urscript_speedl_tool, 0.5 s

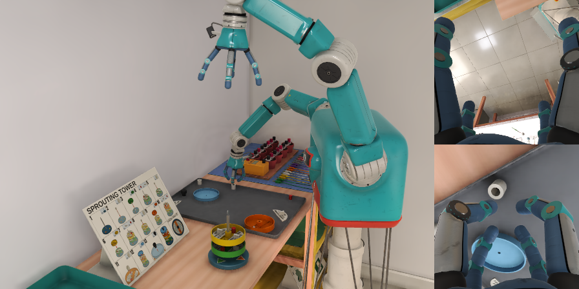R 65 846 2028, -10 98 17, -20 14 -97, 32, tips 0 -23 123, 23 0 123, 0 23 123, -23 0 123. L 29 200 1134, -9 100 1, 8 0 100, 126, tips 0 73 123, 73 0 123, 0 -73 123, -73 0 123. Base. Camera 916, -1 31 95, 100 2 0

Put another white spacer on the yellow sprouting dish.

speedl(in_tool([0.001, -0.037, 0.010, 0.01, 0.00, 0.03]), a=5) # right
rq_move(190) # right
set_thumb([0.000, 0.000, 0.000]) # right
set_index([0.000, 0.000, 0.000]) # right
set_middle([0.000, 0.000, 0.000]) # right
set_ring([0.000, 0.000, 0.000]) # right
speedl(in_tool([0.000, 0.000, 0.000, 0.00, 0.00, 0.00]), a=5) # left
rq_move(0) # left
set_thumb([0.000, 0.000, 0.000]) # left
set_index([0.000, 0.000, 0.000]) # left
set_middle([0.000, 0.000, 0.000]) # left
set_ring([0.000, 0.000, 0.000]) # left
set_base([0.000, 0.000, 0.000])
